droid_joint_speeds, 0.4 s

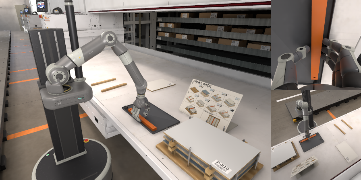R joints -90 57 -15 98 18 33 139, 171 537 583, 0 0 -100, 1 -100 0, 38, tips 0 -33 176, 30 29 178, 0 29 177, -30 29 178. Torso joints 624. Base. Camera 1193 -144 1342, -78 48 -39, 53 85 -1

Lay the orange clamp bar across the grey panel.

[0.00, 0.00, 0.00, 0.00, 0.00, 0.00, 0.00, 0.81, 0.000, 0.010, 0.000, 0.000, -0.019, -0.001, 0.000, -0.012, 0.001, 0.000, -0.014, -0.001, 0.000, 0.000, 0.000, 0.000]
